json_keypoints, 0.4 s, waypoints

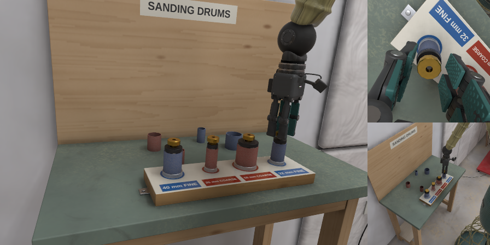R 511 -419 986, 0 0 -100, -5 100 0, 40. Camera 198 245 1180, 69 -67 -27, -68 -73 5
{"arm": {"points": [510.5, -419.5, 1105.6, 512.4, -449.3, 985.6, 509.2, -389.4, 985.7]}}

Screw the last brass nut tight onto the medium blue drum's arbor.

{"arm": {"points": [510.1, -420.3, 1105.0, 527.7, -444.7, 984.9, 492.6, -395.5, 985.0]}}
